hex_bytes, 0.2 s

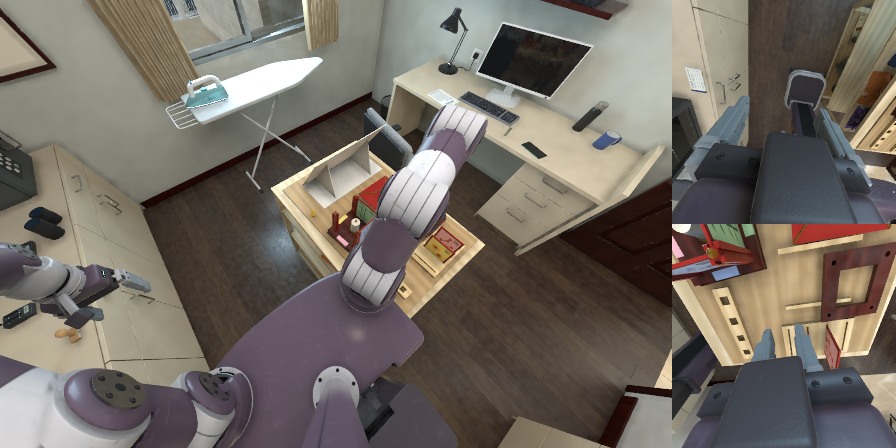R 289 740 456, -1 100 -1, 74 1 68, 30. L -507 547 109, 0 100 0, 79 0 61, 94. Base. Head -38 60. Camera 956, 0 87 50, 100 0 0

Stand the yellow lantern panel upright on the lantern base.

5BA8CE8577FE808838AD0800800800800800800000800800800800800
